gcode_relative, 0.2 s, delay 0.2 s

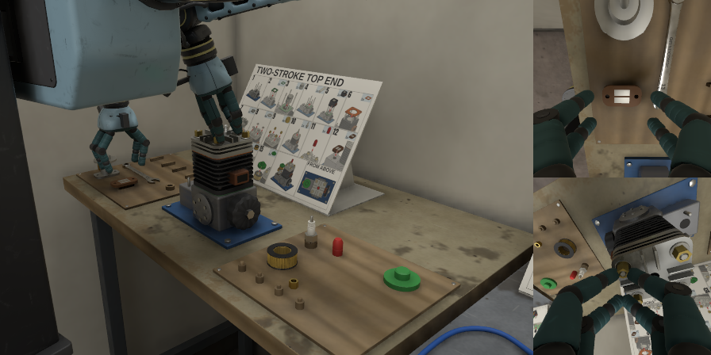R 346 10 196, 26 -16 -95, 53 85 0, 7, tips 19 -11 131, 19 13 131, -19 6 131, -19 -5 131. L 359 360 62, 0 0 -100, 98 -21 0, 64, tips 18 40 131, 19 -40 131, -19 -40 131, -19 40 131. Base. Camera -278 -561 412, 74 57 -34, 61 -79 0

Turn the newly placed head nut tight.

T1 G91 G1 X-3.8 Y-3.0 Z-0.1 A0.0 B0.1 C-16.8 S0.0
T2 G91 G1 X0.0 Y0.0 Z0.0 A0.0 B0.0 C0.0 S64.1
